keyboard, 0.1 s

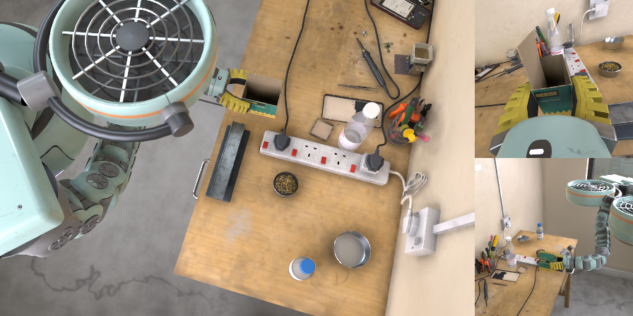R 27 877 457, 95 18 -25, -27 6 -96, 47. Camera 1747, 0 95 32, 100 0 0

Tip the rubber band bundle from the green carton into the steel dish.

> d13 r7 s18 i5 e1 l1 x4
